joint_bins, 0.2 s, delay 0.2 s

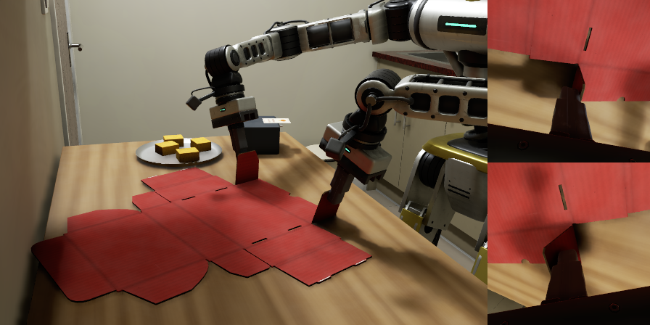R joints 73 42 -78 78 96 -79 23, 511 -191 61, -5 34 -94, 15 -93 -34, 0. L joints 72 36 -81 96 83 -71 66, 468 77 61, 5 -34 -94, 15 -93 34, 0. Torso joints 446. Base. Camera 1010 728 405, -46 -83 -32, -88 48 1

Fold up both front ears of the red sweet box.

130 116 120 129 112 126 143 1 128 128 128 128 128 128 128 0 128 128 128 128
